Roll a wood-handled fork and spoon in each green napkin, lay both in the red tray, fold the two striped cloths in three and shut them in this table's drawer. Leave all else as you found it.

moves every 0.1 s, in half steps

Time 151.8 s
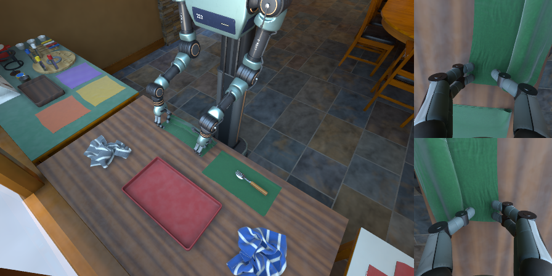C551 R438733463507599491438497422029t500477645i512522647m488523646e478650530 L495733415486599507562503578029t500524646i512477646m488478647e553649468

R485502481 L489502486497500500500
R485502481500500503500t500500501m500502501 L490502487t500501500m500496501
R485502481 L490500487
R485502481 L492500486t500501501
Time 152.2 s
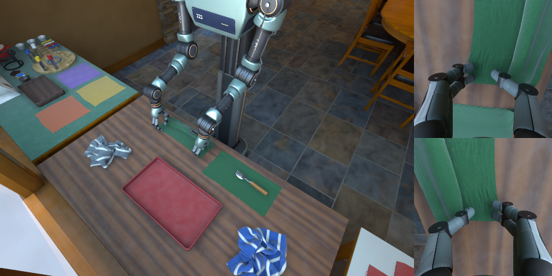C551 R435733459506599491438497422030t500476646i512522647m488523647e475649526 L493733412486599506562504578029t500524645i512477646m488477647e551649465

R490504487 Lm500496501
Rt500501500m500500499 L498500497499500498500
R500504500t500501499
L500502500
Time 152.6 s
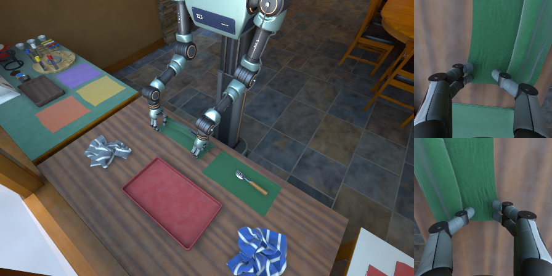C551 R434733458506599491438497422030t500476646i512522647m488523646e474649524 L492733411487599505562504578031t500525646i512477646m488475647e550649464

hold
Ri500499499 Lt500499500m500500499
R501502502t500503500i500496499m500498500 Lt500495499i500503499m500504499
R502502503t500507498i500493498m500495499 L501502502t500492497i500506498m500507498
R504502505t500513496i500490497m500491498 L502502503t500487495i500509497m500510497
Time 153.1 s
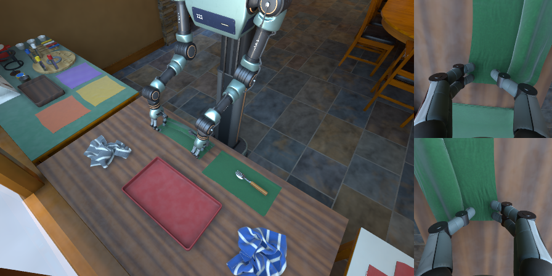C551 R434733458506599491438497422025t500478645i512519646m488522646e474649524 L492733411487599506562504578025t500521645i512480646m488478646e550649464

R505502506t500516494i500488496m500488496 L504500505t500483494i500513496m500513496
R505500506t500511496m500490497 L505498506501500502500t500488496
R505498506t500504499i500495499m500495499 Lt500495500i500505500m500505500
Rt500498502i500500501m500500501 L504498505t500513506i500491504m500492504
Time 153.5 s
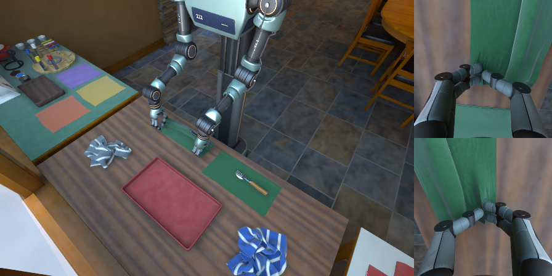C551 R434734459506599491438496422000t500492640i512508643m488511643e475649525 L493733412486599506562504578000t500506640i512491642m488490643e551649465

R504498505t500496503i500502502m500502502 L504500505t500513506i500491504m500492504
Rt500495503i500504502m500503502 L504500505
R504500505t500494503i500506502m500504502 L504500505t500503501i500498501m500497501
Rt500493503i500507502m500504502 Lt500502501
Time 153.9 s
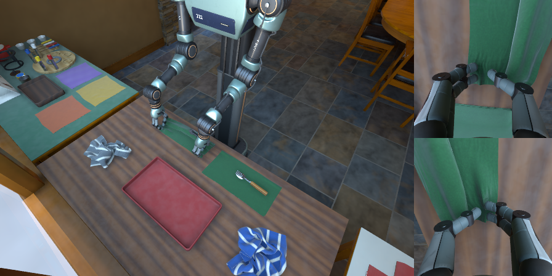C551 R435733459506599490438496422008t500487643i512512645m488513645e475649526 L493733412486599506562504578017t500517645i512483646m488483646e551649465

R505500503t500496502i500504502 L504502505
Rt500497502i500502501m500503502 L504502505t500497499i500503499m500502499
R504502505i500501500 L505502506t500492497i500506498m500506498
R504502505t500503499i500497499m500498500 Lt500487494i500511496m500511496
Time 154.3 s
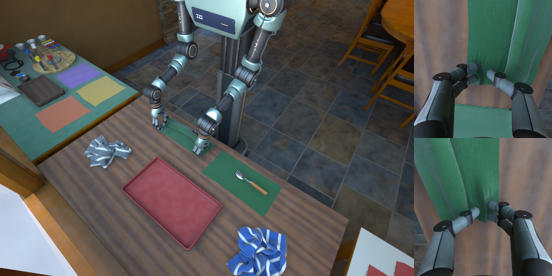C551 R435733459506599490438496422013t500485645i512516646m488515646e476649526 L494733413486599506562504578013t500514644i512485646m488484645e551649466

Rt500507497i500493498m500494498 L504500505t500484493i500512495m500513496
R504502505t500511495i500490497m500491497 Li500511496m500511496
R504502505t500512495i500490496m500490496 Lt500495499i500505499m500505499
Rt500509496i500492497m500492497 L501498502501500502500t500503503i500499502m500499502
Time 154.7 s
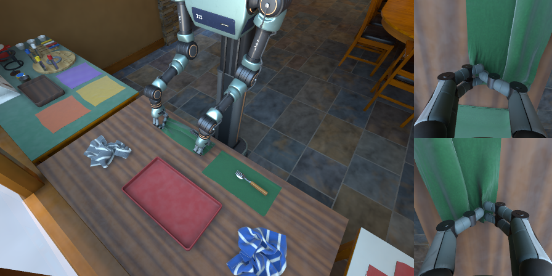C551 R435734460506599491438496422000t500495641i512507644m488508644e476649527 L494734413486599506562504578000t500502639i512494643m488495642e552649466

R502498503t500501501i500499500m500498500 L502498503t500508505i500496503m500495504
Rt500497503i500502502m500501502 Lt500506504
Rt500498502i500501501 L502498503
Rt500499501i500500501m500500501 Lt500505502i500498501m500496502
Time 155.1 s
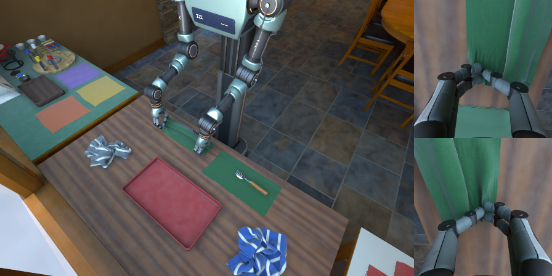C551 R436733460506599490438496422000t500494642i512508645m488508644e476649527 L494733413486599507562504578000t500508643i512491645m488492645e552649466

R501500502i500499500m500499500 Lt500504502i500497501
R502500503 L501500502t500499500i500500501m500499500
Rt500502500i500498500m500499500 Lt500493497i500505498m500504499
Rt500505498i500496499m500496499 Lt500485493i500511495m500510496
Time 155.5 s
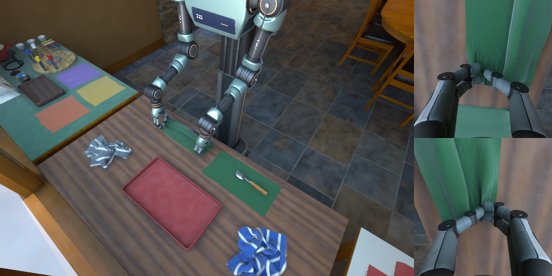C551 R436733460506599490438496422000t500494643i512507645m488507645e476649527 L494733414486599507562504578000t500509644i512490646m488492645e552649467

Rt500507497i500494498m500494498 Lt500482490i500514493m500514494
Rt500509496i500492497m500492497 L501500502t500486493i500511495
Rt500511494i500491496m500491496 Lt500490495i500510496
Rt500506498i500496499m500495499
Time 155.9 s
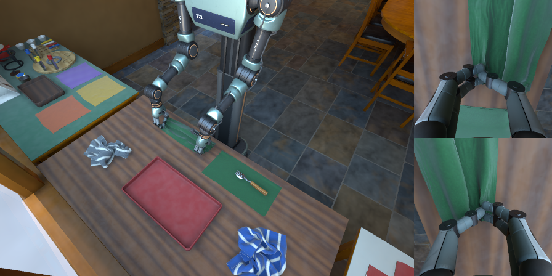C551 R436733460506599491438496422000t500495643i512506645m488506645e476649527 L495733414486599507562504578000t500500641i512496644m488498643e552649467

Rt500504499i500497499m500496499 Lt500490495i500510496
Rt500505498i500496499 Li500511496
Rt500508496i500494497m500493497 Lm500509496
Rt500510495i500492496m500491496 Li500511495
Rt500512494i500490496m500490496 Lt500489494i500511495
Rt500514493i500489495m500488495 Lm500510496
Rt500515491i500488494m500487494
Ri500488494 L502498503i500512495
hold
Rt500515492 Lt500488493m500510495
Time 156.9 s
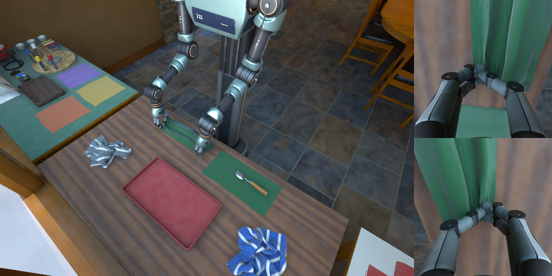C551 R436733460506599491438496422000t500496643i512505645m488506645e476649527 L495733414486599507562504578000t500500641i512497645m488499644e552649467

Li500512494
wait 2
R502496503 L502494503500502503500
R502490503497500500500 L504488505498502504500
R502486503494500499500t500513493i500489495m500488495 L505486503498500504500
R501484504494500499500t500507497i500494498m500493498 L502484503498500504500
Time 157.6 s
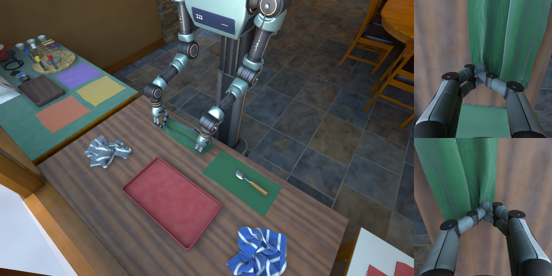C551 R436732461506599489438495422000t500496643i512505645m488506645e477650529 L495732414484598506562506578000t500500641i512497645m488499644e554649468

R501484504496500501500t500504498i500496498m500495498 L502484503498500504500
R502484503496500501500t500505498m500495498 L502486503498500504500
R504486505494500499500 L504486502498500504500
R502484503494500499500 L504486502498500504500
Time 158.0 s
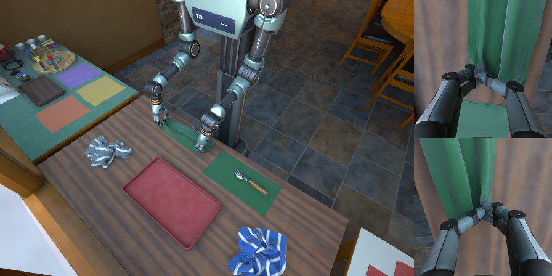C551 R436729461506599485438492422000t500495643i512505645m488506645e479650531 L495729414481598505562508578000t500500641i512497645m488499644e556650471

R501486504496500501500 L502486503498500504500
R501486504496500501500 L504486505498500504500
hold
hold
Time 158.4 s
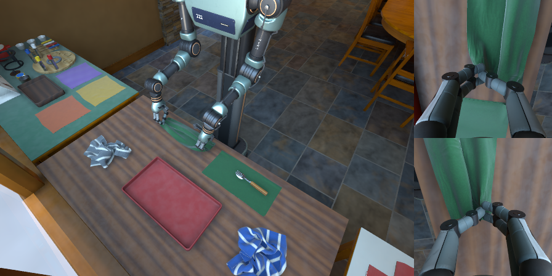C551 R436727462506598483438490422000t500495644i512505645m488506645e480650533 L496727415478598504562511578000t500500641i512497645m488499644e557650472

R501498502
R500498500
hold
hold
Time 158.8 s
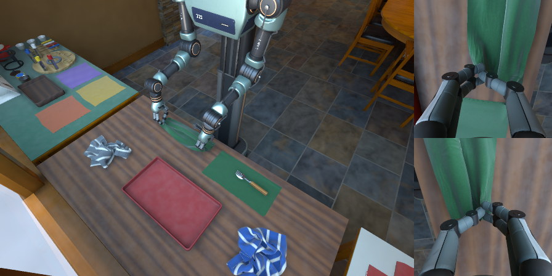C551 R436727462506598483438490422000t500495644i512505645m488506645e480650533 L496727415478598504562511578000t500500641i512497645m488499644e557650472

R502498503
hold
hold
R501498502
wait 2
R504494505494500502500 L505494503498500504500
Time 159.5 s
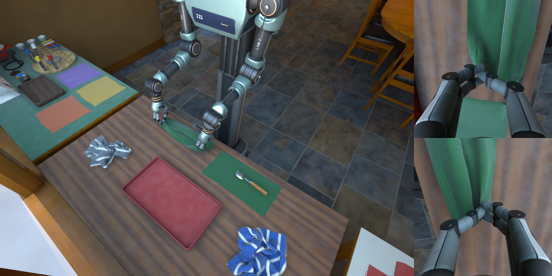C551 R437727462506598483438490422000t500495644i512505645m488506645e480650534 L496727415479598504562511578000t500500641i512497645m488499644e557650472

R503490508491500505500 L509488505495500507500
R506490511491500505500 L513488507493500508500
R505490509491500505500 L511488507493500508500
R505492509490500503500 L511492507493500508500
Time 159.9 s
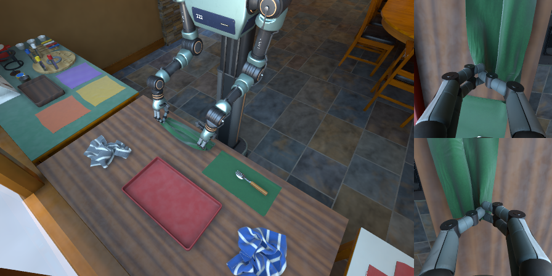C551 R437725463503597477438484423000t500495644i512505645m488506645e483649538 L498725416474597500561517577000t500500641i512497645m488499644e561649476

R503492508490500503500 L508492507495502509500
R505496509491500505500 L509494508495502509500
R506496508489500506500 L512496509493500508500
R509498511489500506500 L510498510493500508500
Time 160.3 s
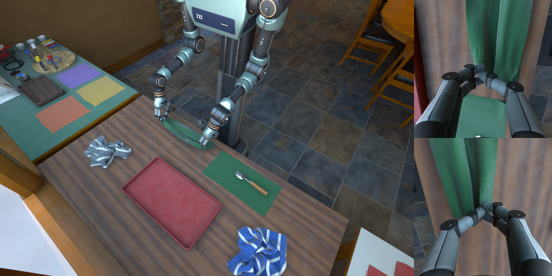C551 R438724464500595470439476424000t500495644i512505645m488506645e486649543 L499724417468595496561523576000t500500641i512497645m488499644e566649480

R509498511491500507500 L510498510492500509500
R509500511491498507500 L510498510491500507500
R509500511489498506500 L510502513491500507500
R507500512489500506500 L509502511492500509500
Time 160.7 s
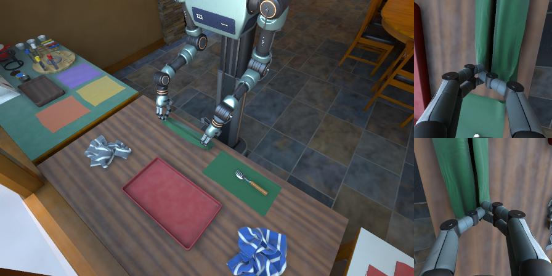C551 R440724466496593463441468426000t500495644i512505645m488506645e489648548 L501724419463592491559531574000t500500641i512497645m488499644e569648485

R507500512491500507500 L510500513492500509500
R509502511491500507500 L511500511491500507500
R510502510489500506500 L510500513491500507500
R509502511489500506500 L509502511492500509500
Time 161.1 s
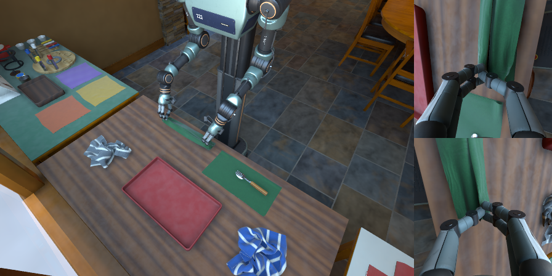C551 R441725468492590457442461428000t500495644i512505645m488506645e492646552 L503724421458589485557539572000t500500641i512497645m488499644e573646489

R506500511491500507500 L509502511492500509500
R507502509491500507500 L510502510491502507500
R507502509492500506500 L510502510492500506500
R509502511492500506500 L507502509492500506500
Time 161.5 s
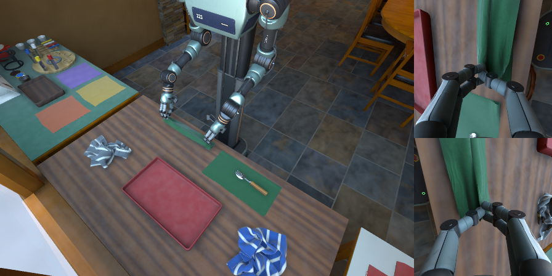C551 R442725470488586451444453431000t500495644i512505645m488506645e495645556 L504725423453586480555546569000t500500641i512497645m488500644e577644492

R507502509492500506500 L509504511492500506500
R509504511492500506500 L507504509492500506500
R507504509492500506500 L507506509492500506500
R507506509492500506500 L507506509492500506500
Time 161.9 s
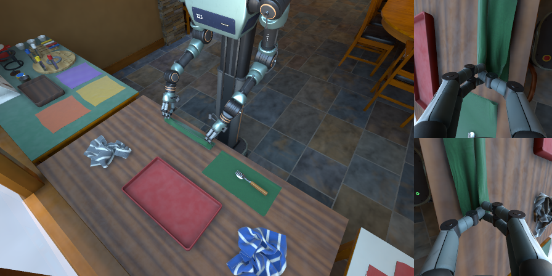C551 R444726472484583446447447434000t500495644i512505645m488506645e497643559 L506726424449583475553553567000t500500641i512497645m488500644e579643495

R506506508492500506500 L507506509492500506500
R506506508492500506500 L507506509492500506500
R507506509494500505500 L507506509494500505500
R505504506495500504500 L505504506495500504500
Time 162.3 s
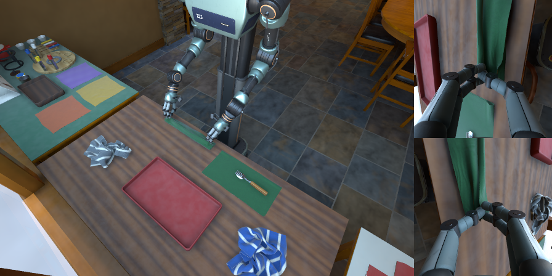C551 R445727474481579442449442437000t500495644i512505645m488506645e499642562 L507727426446579471551558564000t500500641i512497645m488500644e581642497

hold
hold
hold
hold
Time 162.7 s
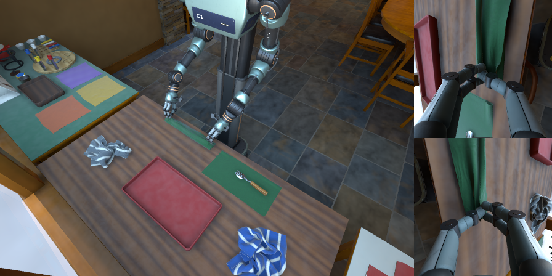C551 R445728474480579441449441437000t500495644i512505645m488506645e499642562 L507727426445578470550559563000t500500641i512497645m488500644e581641498

hold
L499498498
hold
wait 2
R504500505498500501500 L504502505
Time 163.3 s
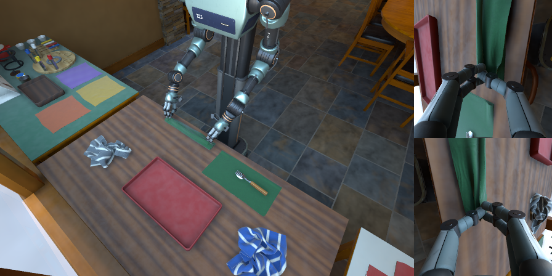C551 R445727474480579441449441437000t500495644i512505645m488506645e499642562 L507727426445578470550559563000t500500641i512497645m488500644e581641498

R507502509 L509504511498500501500
R510504513498500504500 L511504514497500502500
R509504511498500504500 L510504513495500504500
R507502509495500504500 L507502509495500504500
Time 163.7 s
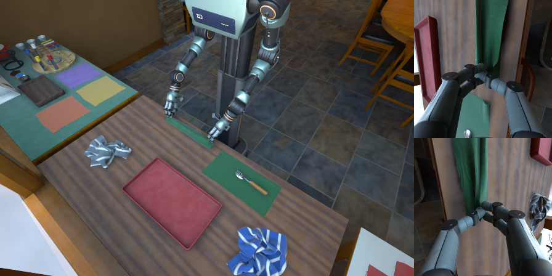C551 R447728476479577440451439438000t500495644i512505645m488506645e501641563 L509728428444577469549561562000t500500641i512497645m488500644e583640499

R506500508 L507502509497500502500
R505500506497500502500 L503500508497500502500
R504500505498500504500 L502500506497500502500
Rt500503498i500498499m500497499 L502498503t500494497i500507497m500505498
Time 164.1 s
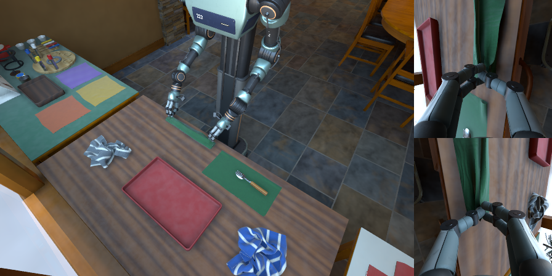C551 R448728477477575438452436440000t500495644i512505645m488506645e502640564 L510728430443575467548564560000t500500641i512497645m488500644e584639501

R501498502498500501500t500496501i500504501m500502501 Lt500504502i500499500m500496501
R501496502t500491501i500508501m500507501 L500496500t500513504i500491502m500488503
R501496502t500491502i500507501 L501496502t500511503i500493501m500490502
R500494500t500491501i500508501m500508501 L501496502t500515503i500490501m500487502
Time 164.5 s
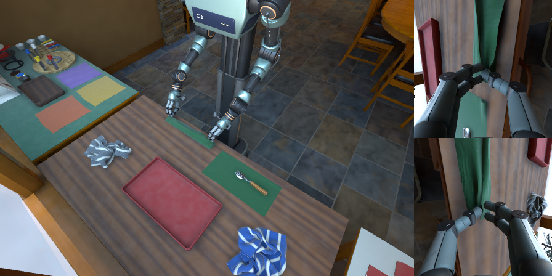C551 R448728477477575438452436440006t500488645i512511646m488511646e502639565 L510728430442575467548564560000t500508644i512491646m488492646e584639501

R501496502 L501496502t500506501i500496500m500495500
R502496503t500496500i500504500m500504500 L502496503t500506500i500494500m500494500
R504496505i500503500m500503500 L504496505t500504500m500496500
R506496508t500498500 L506496508
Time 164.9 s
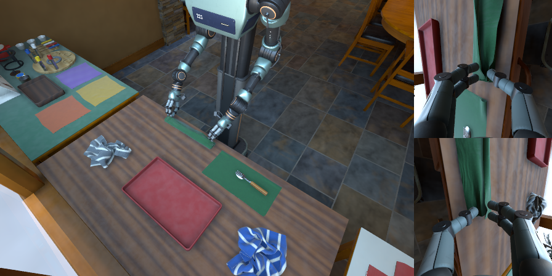C551 R448727478477575438452436440017t500482645i512516646m488516647e503639566 L511727431442575467548564560015t500517645i512484646m488485646e584639502

R509496508t500498500i500502500m500502500 L506496508t500503500i500497500m500497500
R510496510 L507496509
R510496513t500498500i500502500m500502500 L509496511t500502500i500498500m500498500
R510496513t500499500 L510496513
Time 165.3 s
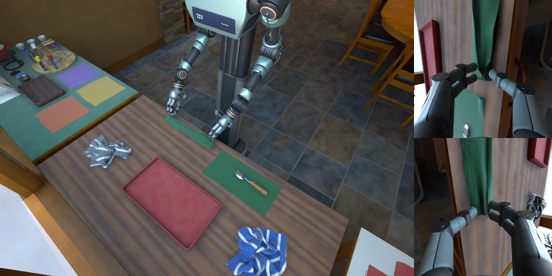C551 R450727480477575438452436440020t500481645i512518646m488518647e504637567 L512727432442575467548564560021t500519645i512482646m488482646e586637503

R510494513t500498500i500502500m500502500 L509496511i500498500m500498500
R507494509t500499500 L507494509t500501500
R507494509502500499500 L506494508
R505490506503500495500 L503490508506502498500
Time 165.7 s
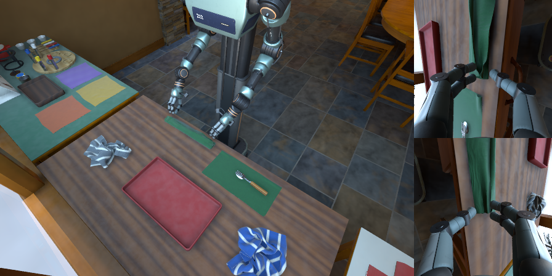C551 R452726482477575438452436440024t500479645i512520646m488520647e506636569 L514726435442575467548564560024t500521645i512480646m488480646e587636505

R504486505508498491500 L504488505511502494500
R502482503511498489500 L502484503514502492500
R502480503513498487500 L501480502514502492500
R502478503510498487500 L501476502515502493500
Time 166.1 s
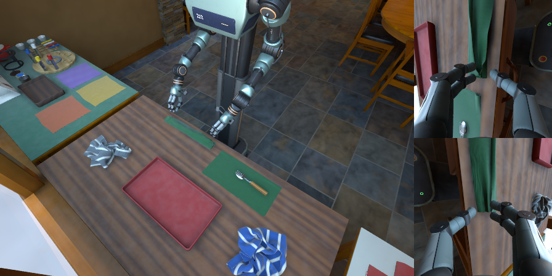C551 R453722483483581443448444435024t500479645i512520646m488520647e506635569 L514723436446580474552556565024t500521645i512480646m488480646e587636505

R501476504510498487500 L503476500514502492500
L503484500
R500492500 L500492500503500498500
hold
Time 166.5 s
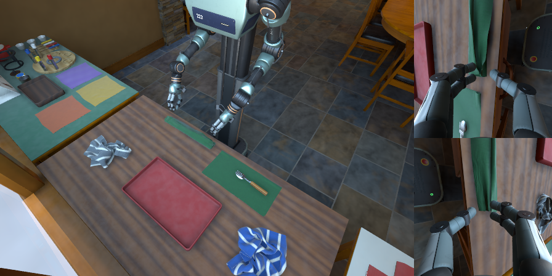C551 R453719484489584447446450432024t500479645i512520647m488520647e505635570 L515719436449583480554550568024t500521645i512480646m488480646e588636505

hold
R496500488506500495500t500497500i500503500m500503500 L489500493505500496500t500503500i500498500m500497500
R491500476513500490500t500496500i500504500m500504500 L479500486511500491500t500505500i500495500m500495500
R488502469517500489500t500495500i500505500m500505500 L472502481515500486500t500505500
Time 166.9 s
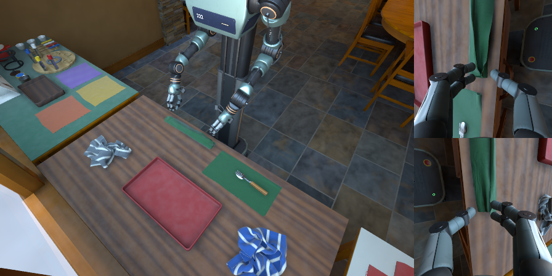C551 R453719482491586450444454431028t500477645i512522647m488522647e504637567 L513719435451585483555546569028t500523645i512478646m488478646e585638503

R490502467517500489500 L474502480516500485500t500504500i500496500m500496500
R489502470516500488500t500495500i500505500m500505500 L475502481515500486500t500504500i500496500m500496500
R493502475516500488500 L478502484513500487500t500504500i500495500m500495500
R493504478516500488500t500495500i500505500m500505500 L480502488515500486500t500505500i500495500m500495500
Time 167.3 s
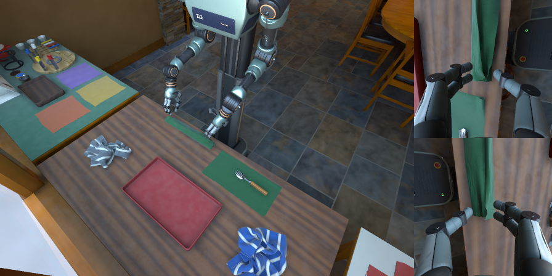C551 R451720476499592461441467426038t500472645i512527647m488527647e500642557 L508720432460591492559533573039t500528645i512473646m488473646e577643497

R493504478516500488500 L483504488515498486500i500496500m500496500
R492506481516500488500t500495500i500505500m500505500 L483504488516498488500t500505500i500495500m500495500
R494506482517500489500 L484506490516500488500t500504500i500496500m500496500
R496506485517500489500t500494500i500506500m500506500 L487506490513500487500t500505500i500495500m500495500
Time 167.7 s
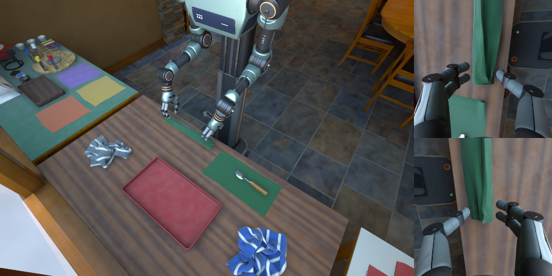C551 R450722472506596471439481423048t500467645i512532647m488532647e495646549 L505722429468595502561519577049t500534645i512468646m488468646e570646490

R496504488516500488500t500496500i500504500m500504500 L491506492513500487500t500504500i500496500m500496500
R498506491514502489500t500494500i500506500m500506500 L493506495515500486500t500505500i500494500m500494500
R498506494514502489500t500496500 L496506498513500487500i500496500m500496500
R499508498509500493500 L497508500509500493500
